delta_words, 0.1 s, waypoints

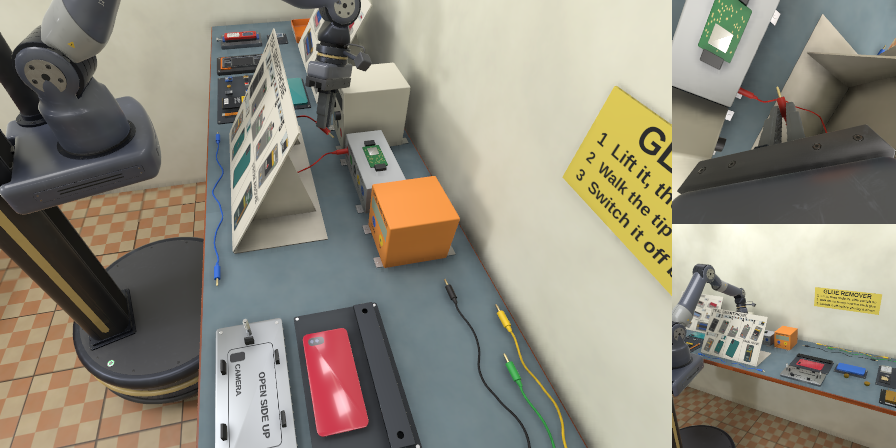R -25 466 730, -14 93 -33, -47 -36 -81, 10. Base. Camera 602, 0 74 68, 100 0 0

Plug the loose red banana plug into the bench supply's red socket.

R right 0 tipaway 0 close 10 B513544499
